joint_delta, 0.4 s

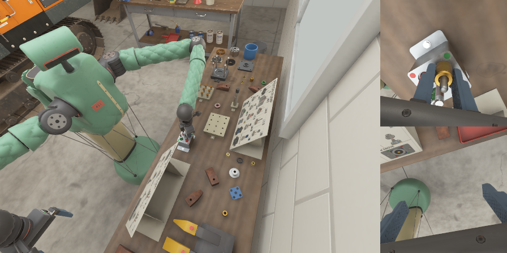R joints 27 103 -8 119 -70 101 -152, 506 -580 359, 0 0 -100, 0 -100 0, 110. L joints 93 39 -98 117 90 -83 126, 664 72 95, 0 0 -100, 75 -66 0, 24. Torso joints 651. Base. Camera 968 -386 984, -30 48 -83, 90 42 -8

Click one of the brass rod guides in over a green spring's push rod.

R490499510498499501500500 L489499495496488507498476 B500500500
